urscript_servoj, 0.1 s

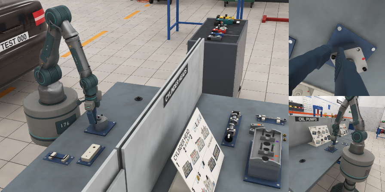R joints -10 20 139 0 21 -28, 371 61 74, 0 0 -100, -61 79 0, 13. Torso joints 207. Base. Camera 1766 -834 1076, -65 60 -46, 70 72 -4
servoj([-0.1742, 0.3554, 2.4297, 0.0026, 0.3580, -0.4864])
rq_move(218)
set_torso([0.207])
set_base([0.000, 0.000, 0.0000])

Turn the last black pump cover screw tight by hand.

servoj([-0.1644, 0.3789, 2.3872, -0.0076, 0.3726, -0.4833])
set_base([0.000, 0.000, -0.0002])
